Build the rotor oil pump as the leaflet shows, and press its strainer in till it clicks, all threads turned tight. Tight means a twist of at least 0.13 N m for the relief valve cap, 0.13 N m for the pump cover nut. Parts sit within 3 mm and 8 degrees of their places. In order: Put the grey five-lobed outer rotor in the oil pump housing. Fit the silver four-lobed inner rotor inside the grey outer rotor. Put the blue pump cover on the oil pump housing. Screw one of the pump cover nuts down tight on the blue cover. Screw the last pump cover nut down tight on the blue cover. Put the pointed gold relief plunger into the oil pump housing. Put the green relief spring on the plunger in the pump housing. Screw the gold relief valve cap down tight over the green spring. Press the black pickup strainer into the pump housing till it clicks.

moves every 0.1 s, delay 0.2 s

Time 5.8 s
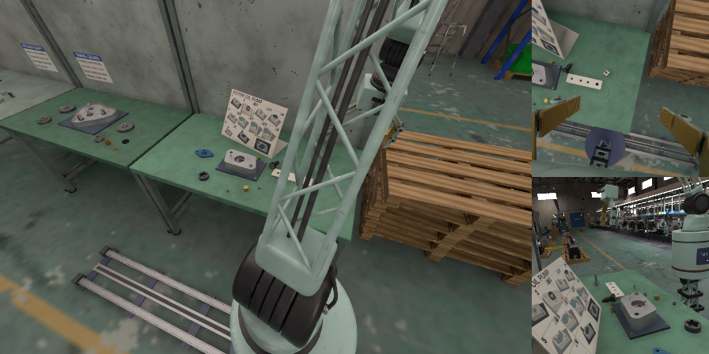C546 R586626419501598518596504471176e542454339

hold
B496500500
B487500500
B475500500
B463499500
B453499500
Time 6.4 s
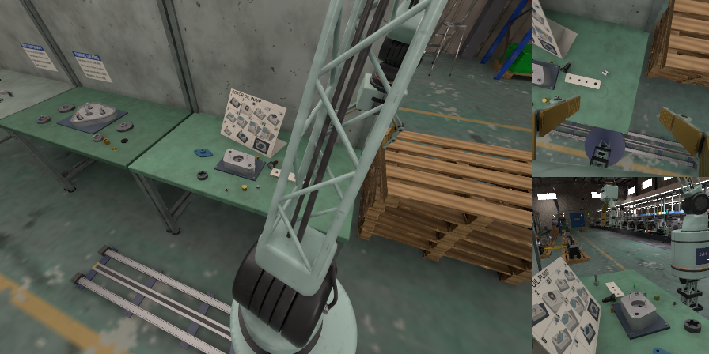C546 R586626419502598518595504471176e541454339

B446500499
B441499499
B441498500
B444499500
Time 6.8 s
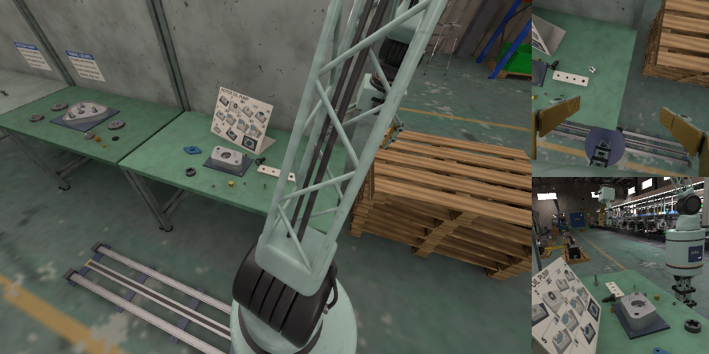C546 R586626419502598518596504471176e542454339

B449500500
B457499500
B467499500
B478500500
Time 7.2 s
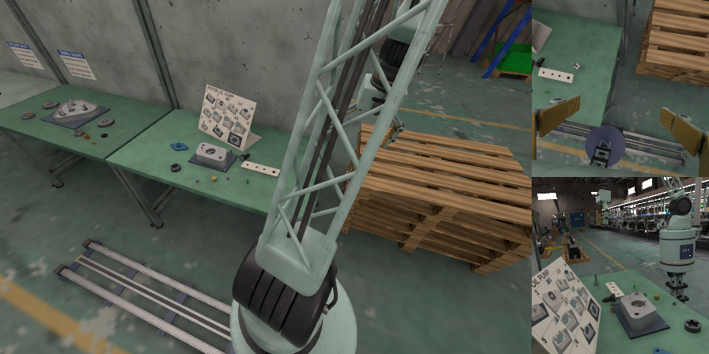C546 R586626419501598518596504471176e540454340

B490500500
hold
hold
hold
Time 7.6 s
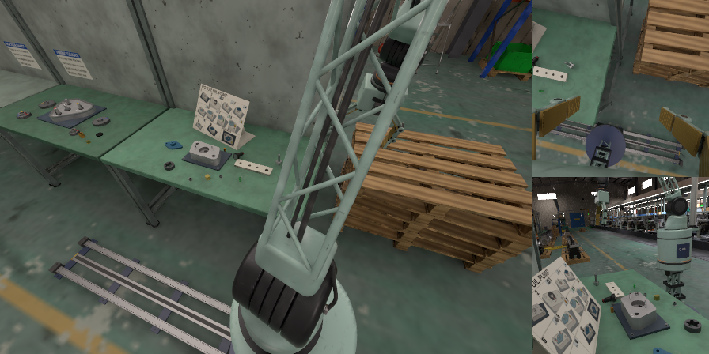C546 R586626419501598518596505471176e542454339

hold
hold
R493502502500499500496
R484504505499497501485
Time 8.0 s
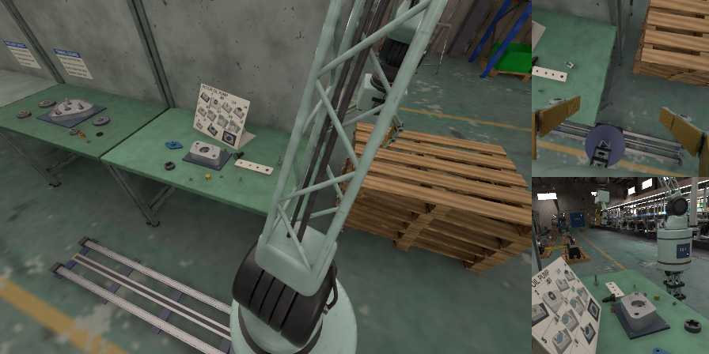C546 R586626419501598518596504471176e542454339

R472507507499495502500
R464509510501494504477
R455510512503492507500
R450511513504491510483
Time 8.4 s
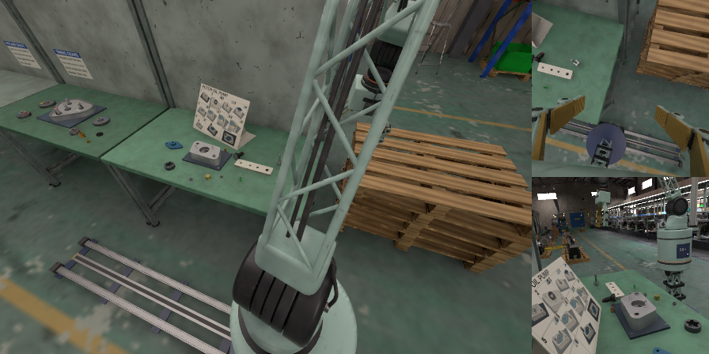C546 R577628422499599517597506476158e540454341

R448512514506491512500
R448512515507491512482
R449512515508491512500
R448511515509492511482
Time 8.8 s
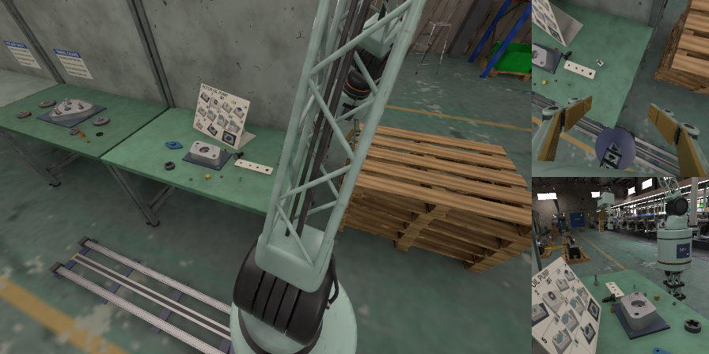C546 R555633427484596522598518489132e538456346

R448511514510492509500
R448511514510492508483
R449512515509492507500
R449512515510492505482
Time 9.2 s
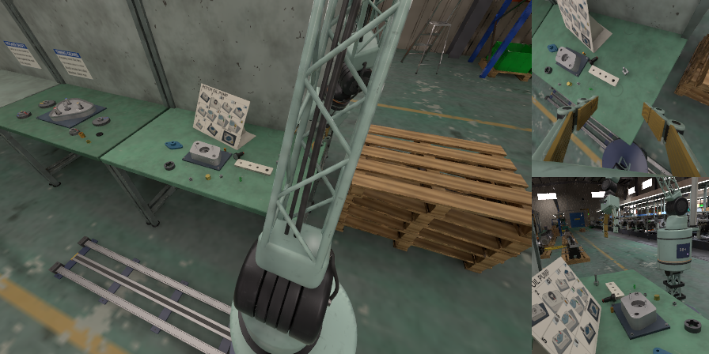C546 R533638434470591530595530504105e536459354

R448511514510492503500
R449511514510492502494
R449511515510491500500
R448512514510491498500
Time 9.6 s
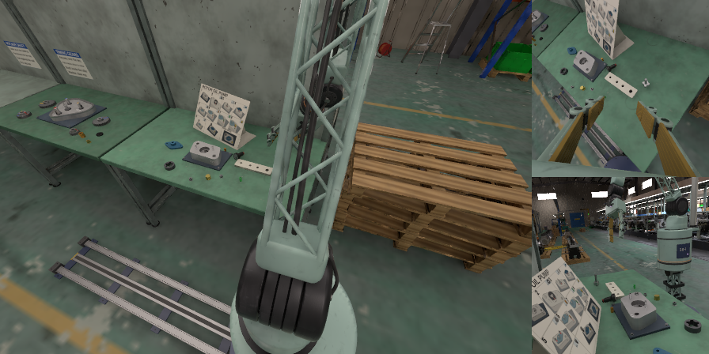C546 R507645441462585537592532521080e528464366

R448512514510491497500
R449512515511491495500
R449512515511491494500
R449512514510490493500
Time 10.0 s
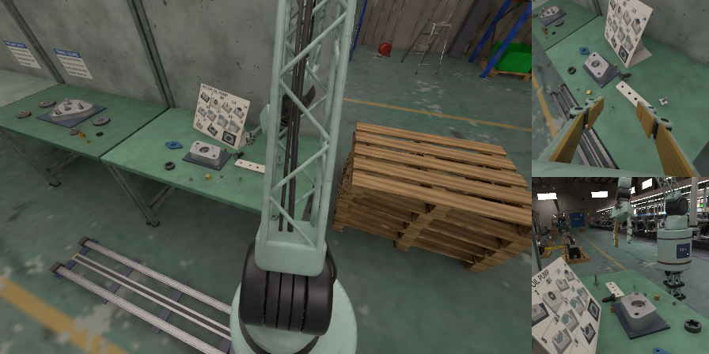C546 R488649447462582543591524535080e518467373

R450512514510490492500
R450511514509491492500
R455510512507492495500
R463508510505494497500
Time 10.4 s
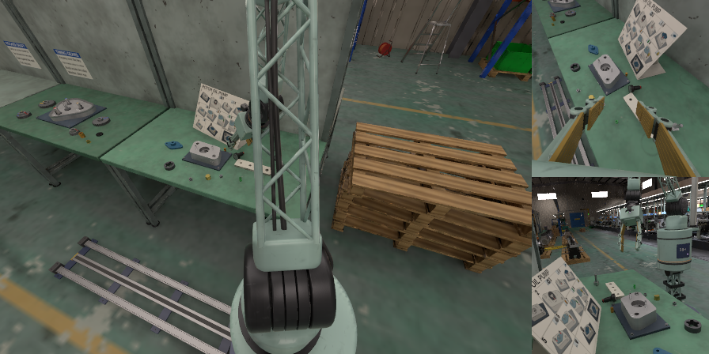C546 R466655453465580549586507550080e500472381

R475505508503496499500
R483504505501497501500
R493502503501498501500
hold
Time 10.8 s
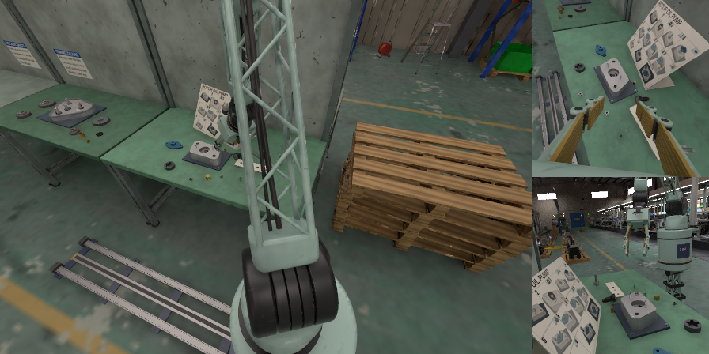C546 R451658457466580550582500557080e487476385

hold
hold
hold
hold
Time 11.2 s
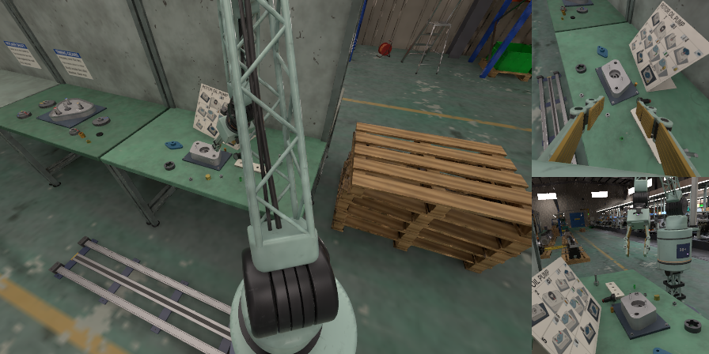C546 R450658457465579550581500558080e486477385

R493503502
R485507504500499500500
R474512506500496501500
R466516508501493501500
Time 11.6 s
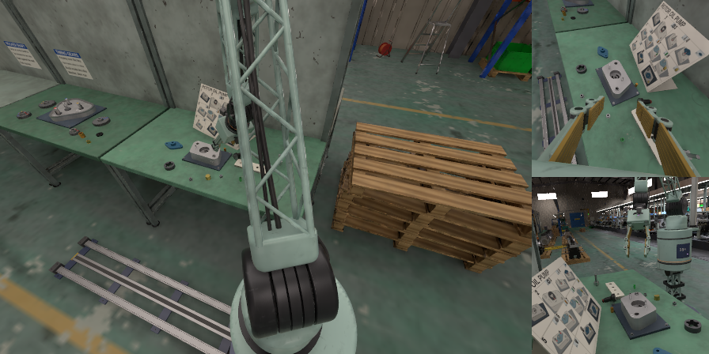C546 R448659458464579550581500558080e485478386

R458519510502489502500
R452521511503485503500
R452522512503483503500
R451522511502482503500
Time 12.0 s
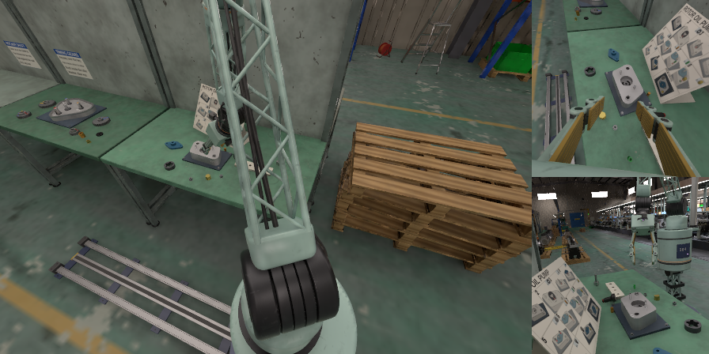C546 R432666462457578546573500568080e477485392

R451522511502482504500
R452522512502483505500
R452522512502483505500
R451522511502483505500
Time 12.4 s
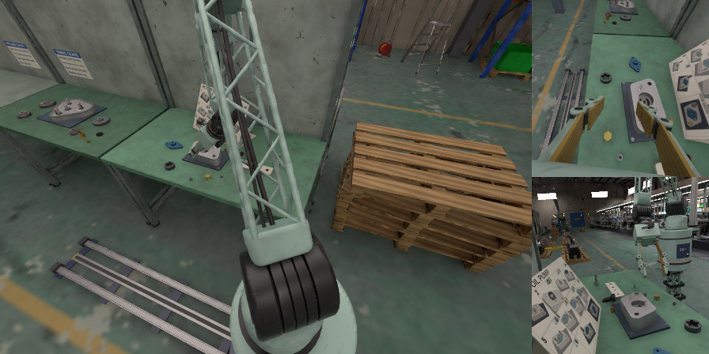C546 R410676467444575535553500585080e469498403

R452522511502483505500
R451522511501483505500
R452521512501483505500
R454521512501484505500
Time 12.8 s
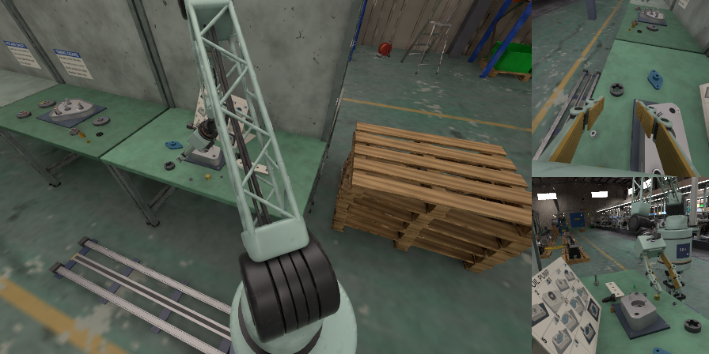C546 R389686472433571521530500595080e461514412

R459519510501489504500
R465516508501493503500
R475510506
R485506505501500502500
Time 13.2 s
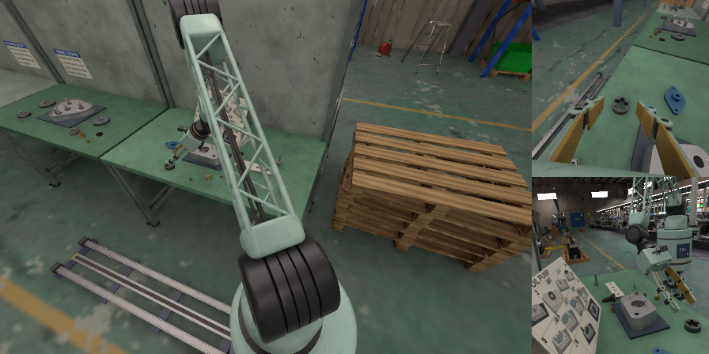C546 R370695477427569506509501600080e453531419

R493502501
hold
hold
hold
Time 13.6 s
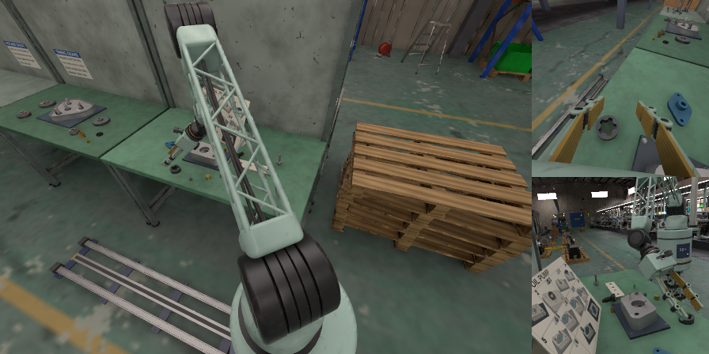C546 R364697478426567505507501600080e449537421

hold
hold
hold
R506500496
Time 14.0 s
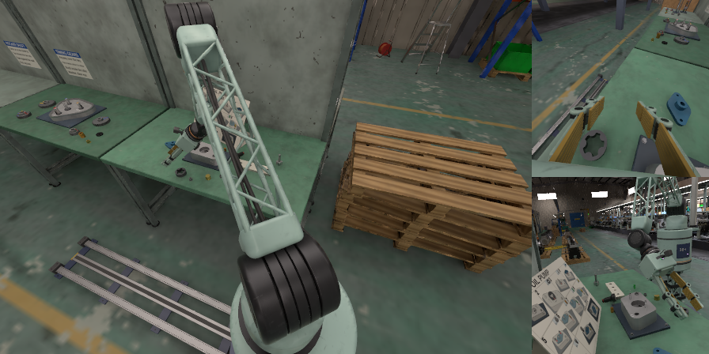C546 R364697478426567505508501600080e449537421

R514500491
R523500485500501499500
R529501479500502499500
R532500478500502499500
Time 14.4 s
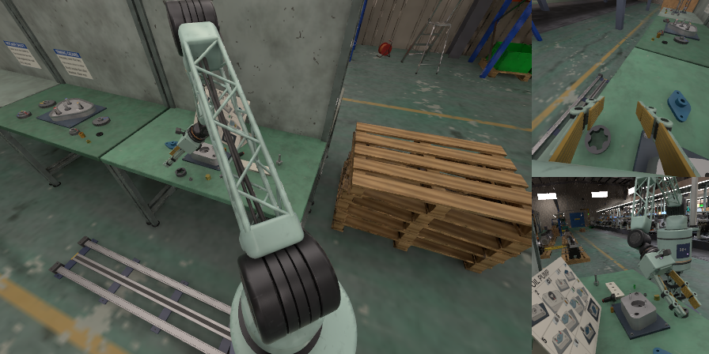C546 R368697476426567506508500600080e450536421

R530500480
R522501485499500498500
R513501490
R506500495499499499500
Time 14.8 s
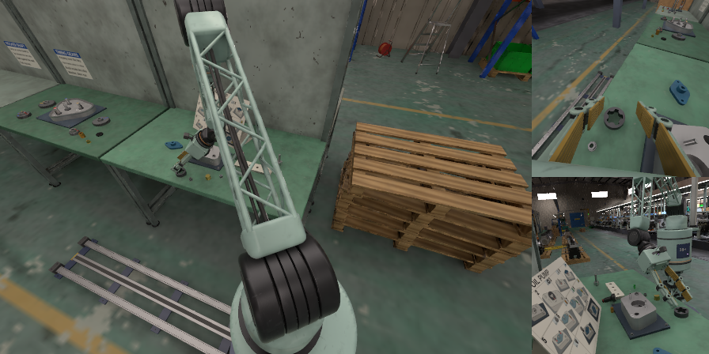C546 R381697467427568509511499599080e456530420

hold
hold
hold
R499506500
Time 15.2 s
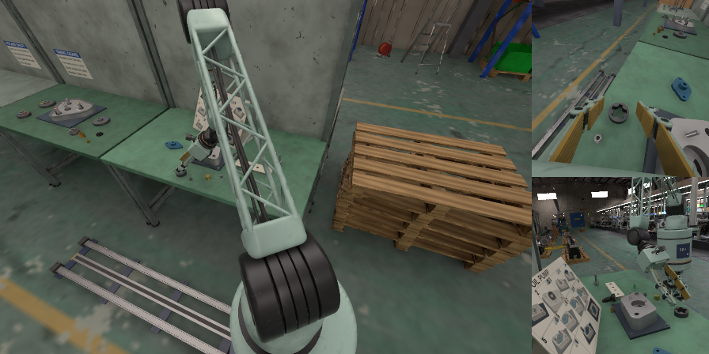C546 R384697465428569508511500599080e458528420

R497512500
R496518501499500500500
R495518501
R496515501500500500500
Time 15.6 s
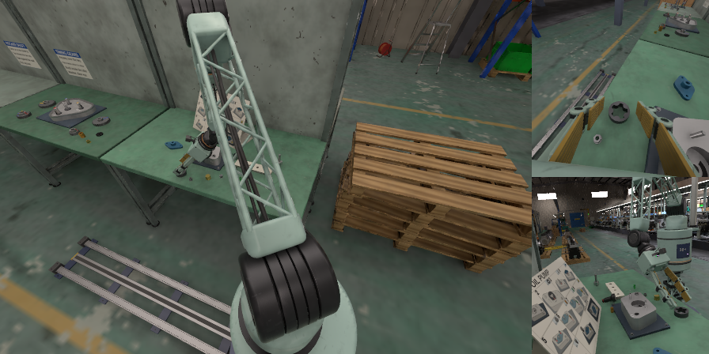C546 R383701465428569508511500599080e457530421

R497510500
R499505500
R500502500
hold
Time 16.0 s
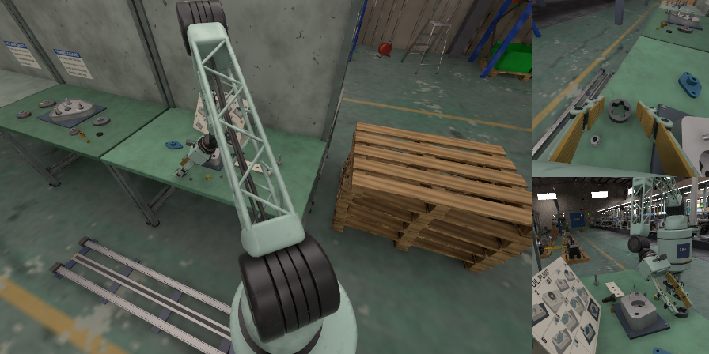C546 R381707465428569507510501599080e455536423

R500500500500500500460
R500500500500500500460
R500500500500500500460
hold
R500500500500500500460
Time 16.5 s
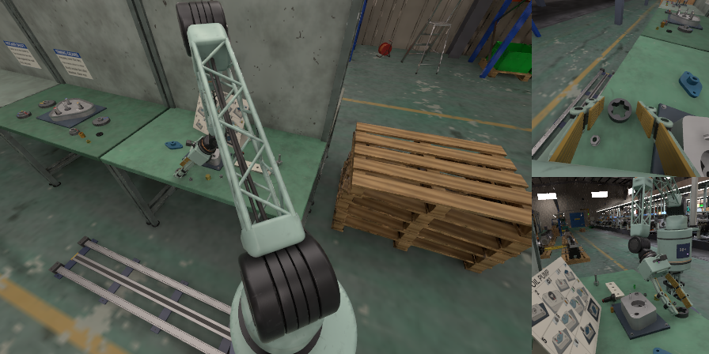C546 R381707465428569507510501599080e455537423

R500500500500500500460
R500500500500500500490
R500500500500500500490
R500500500500500500490
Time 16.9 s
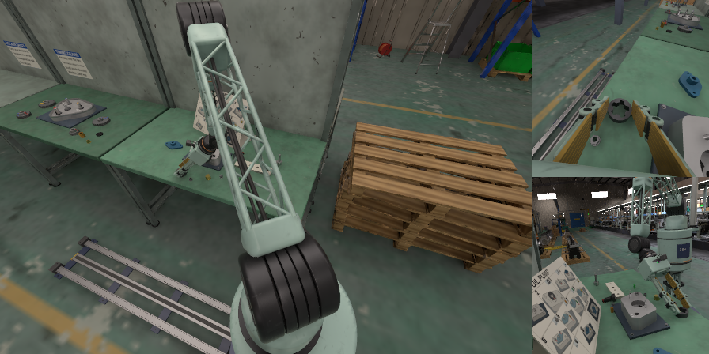C546 R381707465428569507510501599057e455537423

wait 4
R500493500
R500483500500501500500
R501470501500504500500
R503460503500507499500
R507453507500512499500
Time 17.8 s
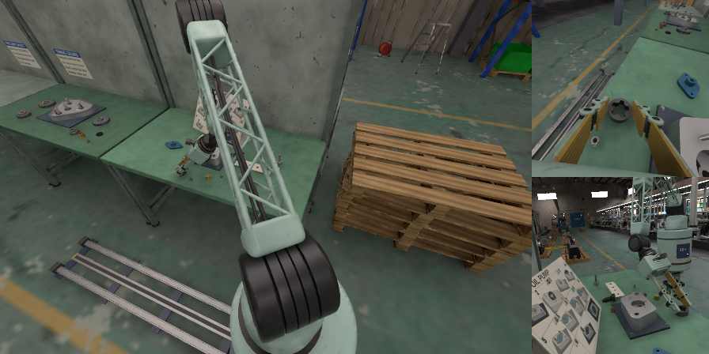C546 R381704465428569508511501599057e456534422

R511451513500517500500
R519459523500519500500
R526471532500519500500
R532485539499519500500
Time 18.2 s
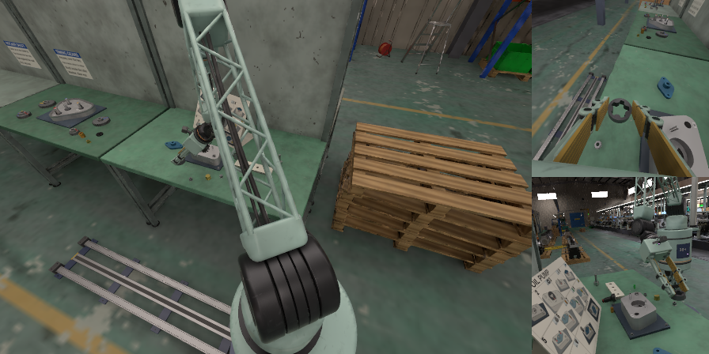C546 R384684468431569521530500596057e457515412

R535496542500519500500
R536506543501520500500
R533514540501519500500
R525522530501516499500
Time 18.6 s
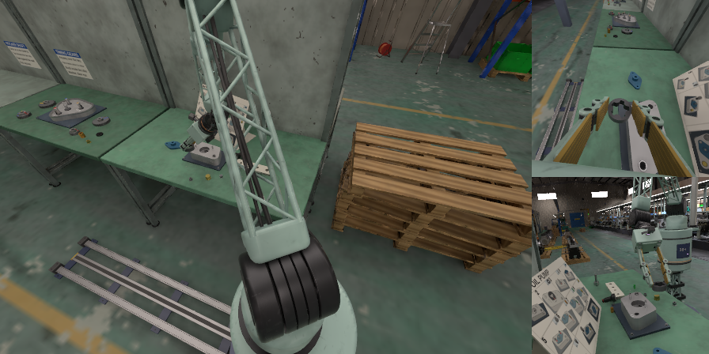C546 R398676484439569538555502584057e463508409

R517528520502511499500
R508524509502506499500
R502517503
R500509500500501499500
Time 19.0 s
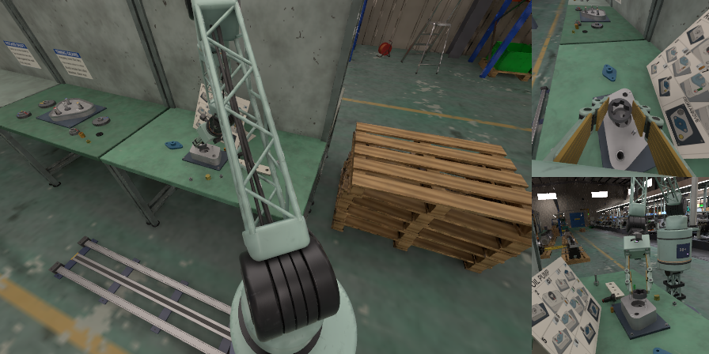C546 R409685497449569551571502570057e465516415

hold
hold
hold
hold
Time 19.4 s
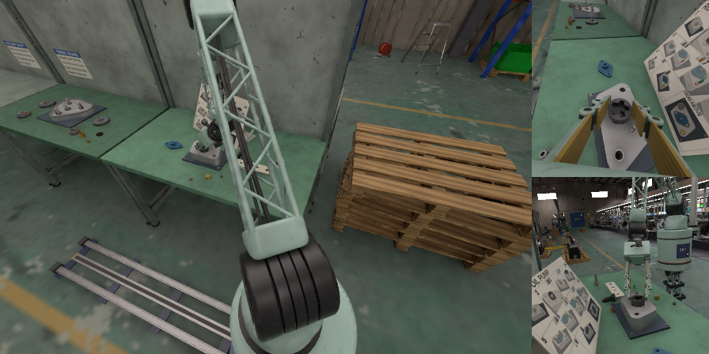C546 R409690498450569553573500568057e463520416

hold
hold
R499500500
hold
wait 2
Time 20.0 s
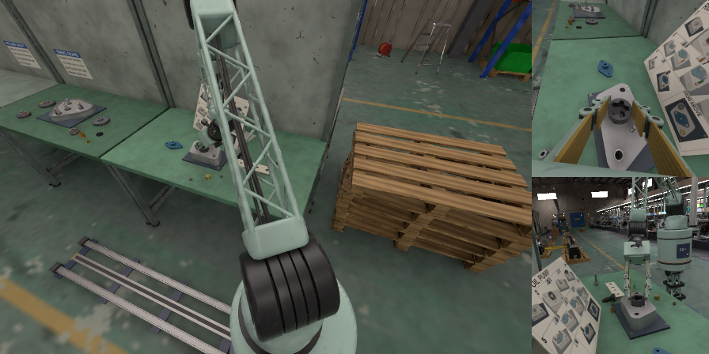C546 R409690498450569553573500568057e463520417

R501502500
R502506500
R502507500500501501500
R501507499
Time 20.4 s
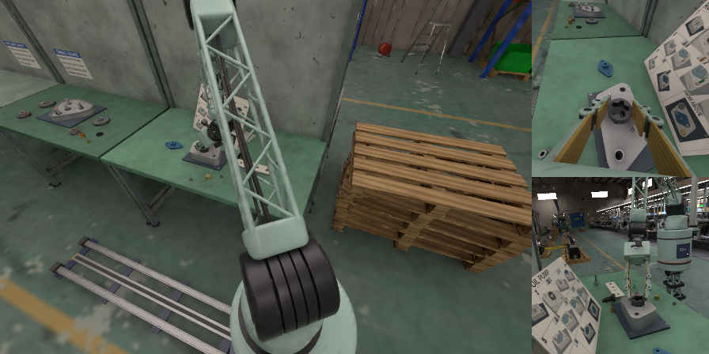C546 R409691498450569552573500568057e463520417

hold
R500503500500500499500
hold
hold
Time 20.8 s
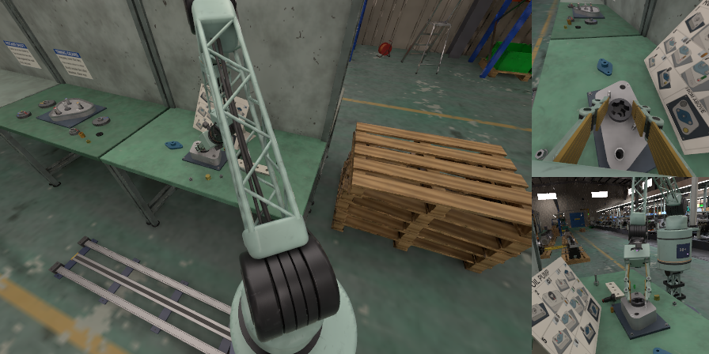C546 R410693497450569553574501568057e463523418

R501500500500500500513
hold
hold
R500500500
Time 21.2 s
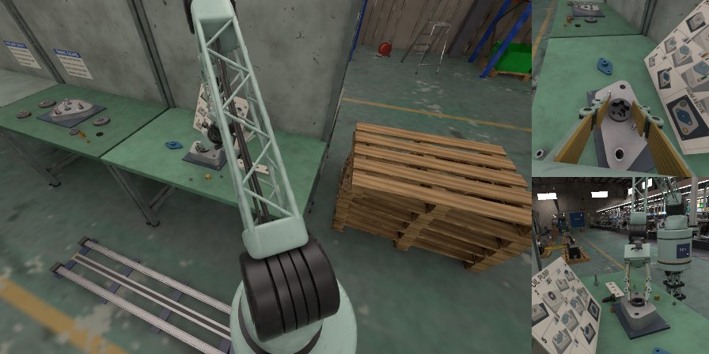C546 R410693498451569553573500568057e462522418

hold
hold
hold
R501492500
R504483500500500500494
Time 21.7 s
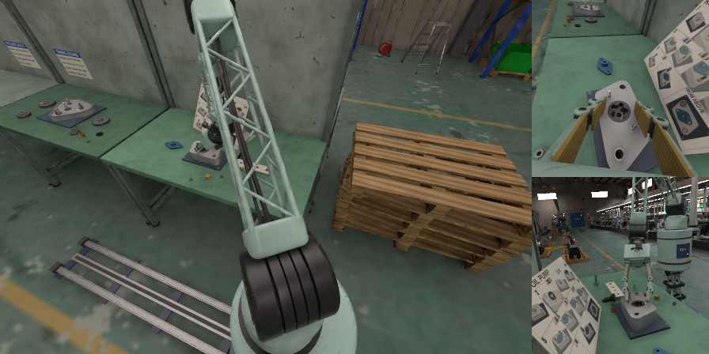C546 R410693498451569553573500568070e462522418

R512472498500499500500
R522468496500498500488
R535470494499497500500
R545475493499496500495
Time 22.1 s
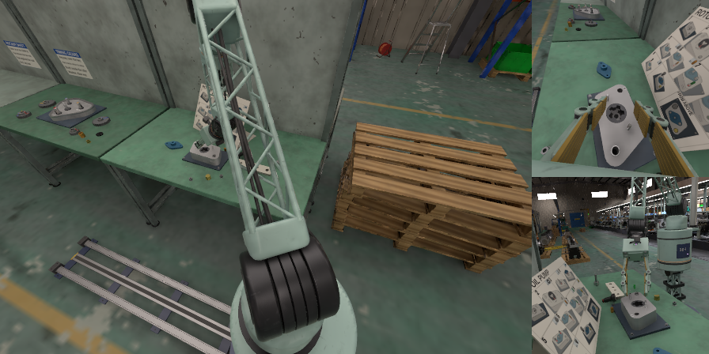C546 R413684497450569553573500568064e465517415

R552483492499495500500
R554488491500495500495
R555493491499495500500
R556497491499495500494
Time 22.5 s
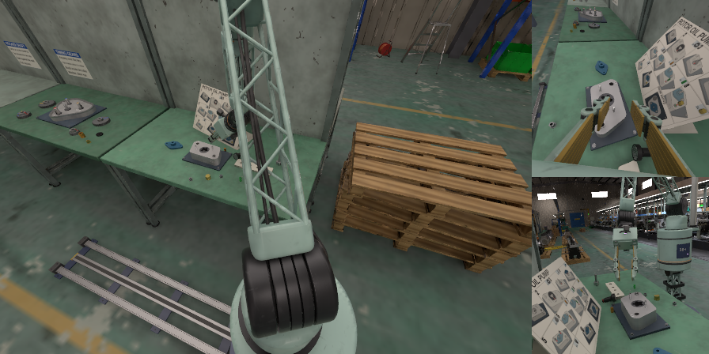C546 R433674494448569550569499572050e481506412

R557499491499495500500
R556500491499496500495
R556501491499496500500
R556503492499495500500
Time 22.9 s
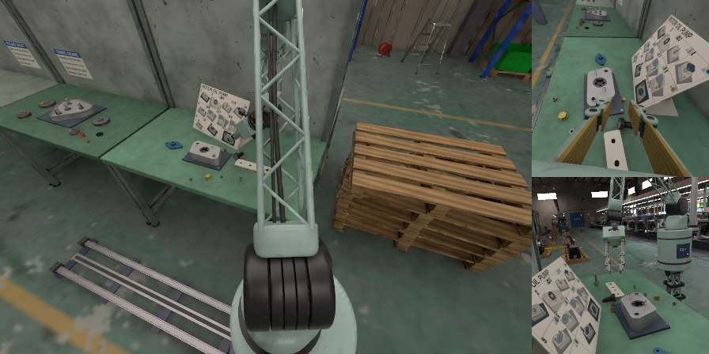C546 R457673490445569547564500577038e502503412

R556505492499495500500
R556505491500495499500
R555506491500495499500
R555508491499496499500
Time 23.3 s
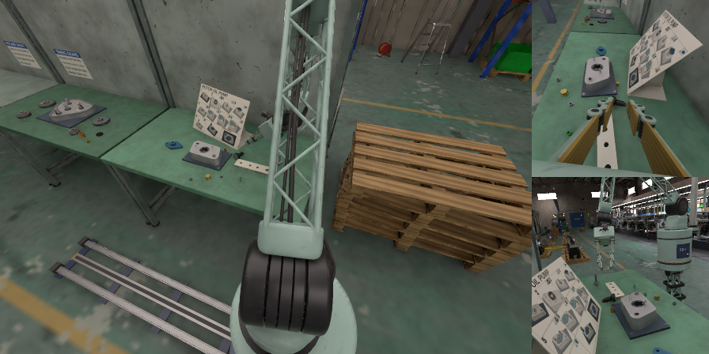C546 R482674486442569543559500581036e523504411

R554512492499496499500
R552514492499496500500
R546515493
R538515494500499499500
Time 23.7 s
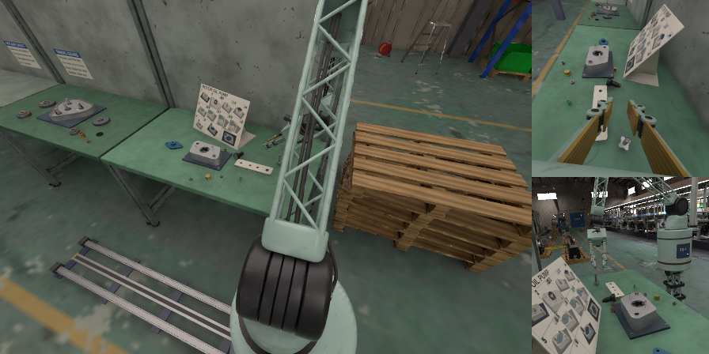C546 R506678482439569539554499584036e542507410

R525512496
R515509498
R506505499
R502501500
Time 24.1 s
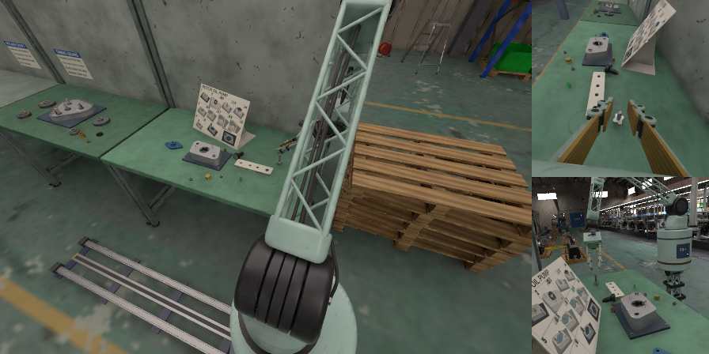C546 R520683480438569538552499585036e556514410

hold
hold
R498508501499500500500
R496517503
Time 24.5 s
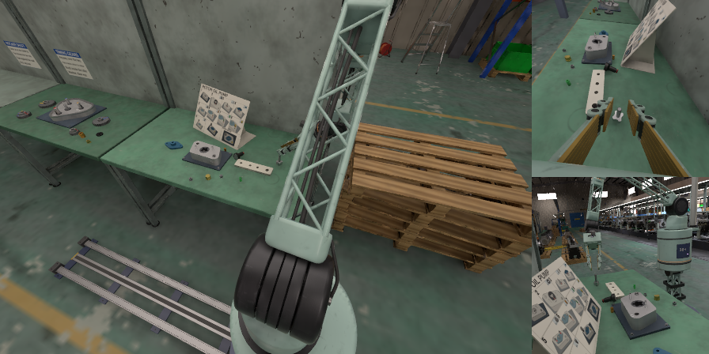C546 R521684479439570538552499585036e558514410

R494525505499500499500
R494526504
R495521503
R497515502
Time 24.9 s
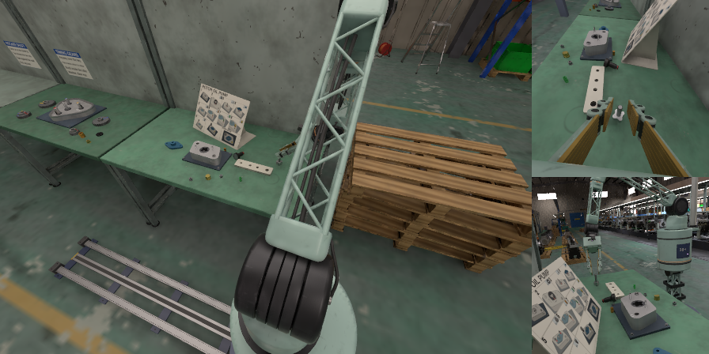C546 R520692481439571536552500586036e557520413

R498507500
hold
hold
R500499500500500500464
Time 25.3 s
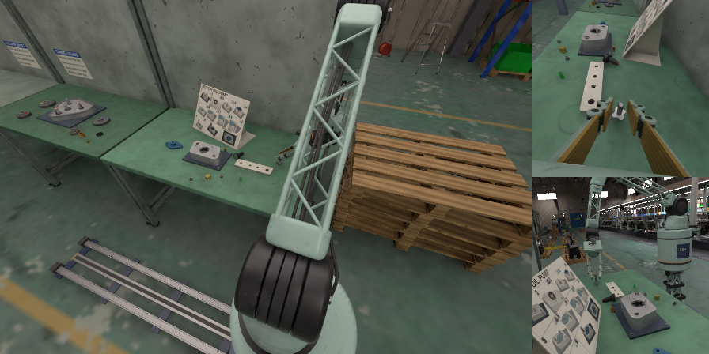C546 R518698481439571537552500586036e557525417

hold
R500500500
hold
hold
hold
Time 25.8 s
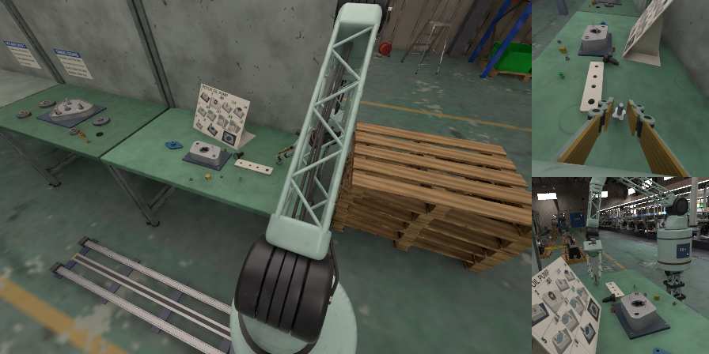C546 R518697481439571537552500585020e557525417

hold
hold
hold
hold
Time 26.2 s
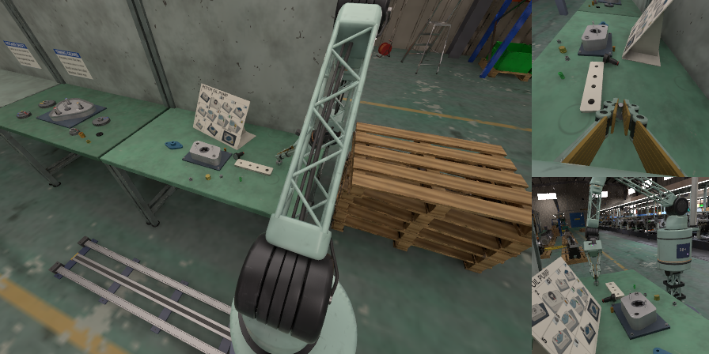C546 R518698481440571537552500585012e557525417

R500492500
R500483500
R498472500
R495463501
R488456502499500500500
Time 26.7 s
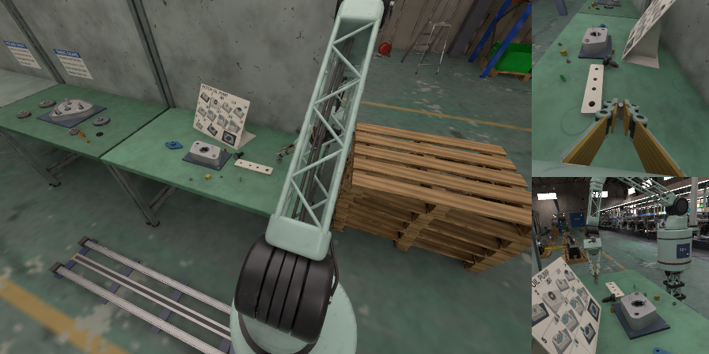C546 R518693481440571537552500585012e556522415

R480454503499501500500
R470459504500502500500
R461466506501503501500
R455474507500504501500
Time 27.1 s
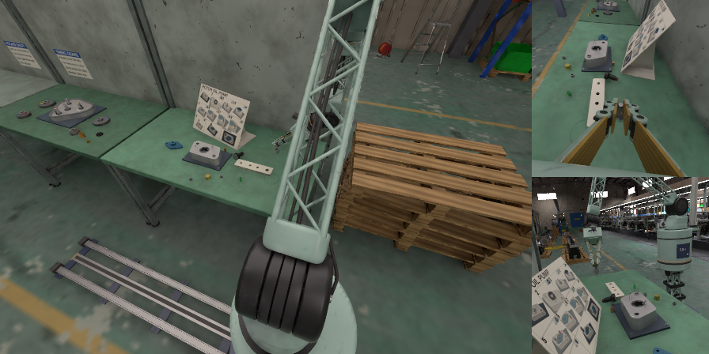C546 R512674482441572537554500584012e549507408

R452481507500505501500
R449487507501505501500
R448492507501505501500
R448495508500505501500
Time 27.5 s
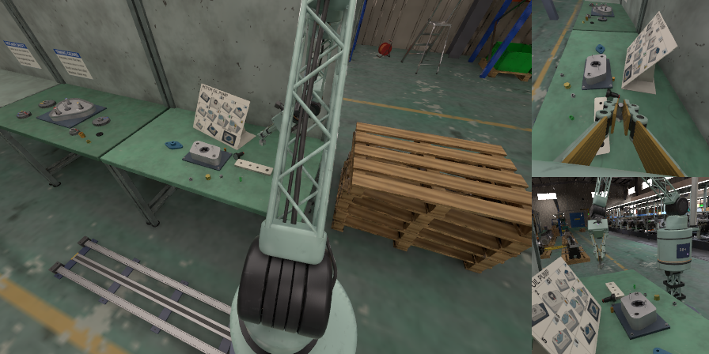C546 R492664486444572541559500580012e532496403

R448498507500505501500
R448499507501505501500
R448500507501505500500
R448500507500505500500
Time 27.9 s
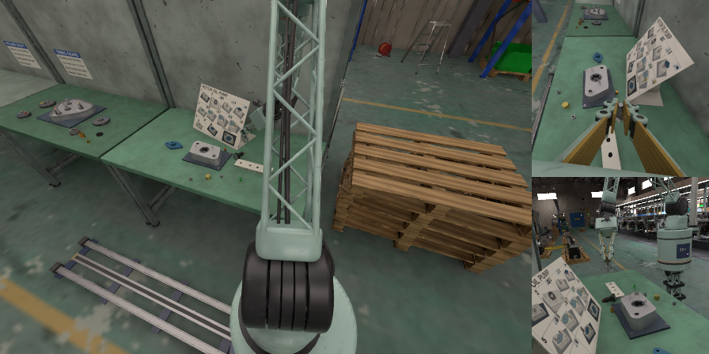C546 R469662489447571546566500575012e514493404

R447501508500505500500
R447502508501505501500
R447504507501505501500
R448507507501505500500
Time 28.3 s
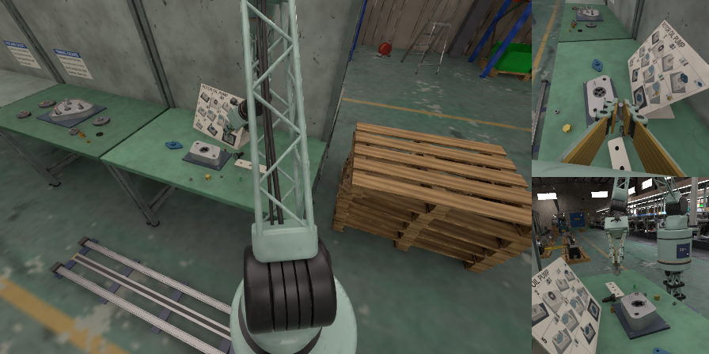C546 R445662492451572549571500570012e495493403

R449510507501505500500
R451514507501504500500
R456521507501503501500
R467526506501502501500
